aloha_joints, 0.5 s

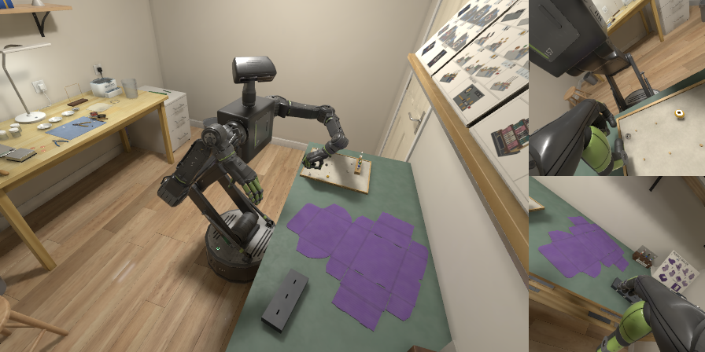R joints -24 69 82 128 94 -111 19, 256 -441 250, 0 0 -100, 100 0 0, 96, tips 15 -12 123, 21 106 124, 4 106 125, -13 107 122, -28 104 102. L joints 82 33 -88 98 119 -94 -97, 355 105 50, 1 1 -100, 96 29 1, 11, tips 18 -28 106, 18 -66 108, 7 -43 74, -10 -40 66, -21 -39 59. Torso joints 354. Base. Camera 588 -1036 835, -32 73 -60, 89 45 6
[1.437, 0.585, -1.533, 1.713, 2.082, -1.642, -1.698, 0.11, 0.018, -0.028, 0.106, 0.018, -0.066, 0.108, 0.007, -0.043, 0.074, -0.010, -0.040, 0.066, -0.021, -0.039, 0.059, -0.424, 1.200, 1.429, 2.238, 1.637, -1.938, 0.323, 1.00, 0.015, -0.012, 0.123, 0.021, 0.106, 0.124, 0.004, 0.106, 0.125, -0.013, 0.107, 0.122, -0.028, 0.104, 0.102, 0.354, 0.000, 0.000, 0.000]

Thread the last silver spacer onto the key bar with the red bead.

[1.423, 0.581, -1.568, 1.705, 2.066, -1.613, -1.726, 0.12, 0.018, -0.028, 0.106, 0.018, -0.066, 0.108, 0.007, -0.044, 0.073, -0.010, -0.040, 0.065, -0.021, -0.039, 0.059, -0.425, 1.196, 1.426, 2.241, 1.634, -1.936, 0.321, 1.00, 0.015, -0.012, 0.123, 0.021, 0.106, 0.124, 0.004, 0.106, 0.125, -0.013, 0.107, 0.122, -0.028, 0.104, 0.102, 0.355, 0.000, 0.000, 0.000]
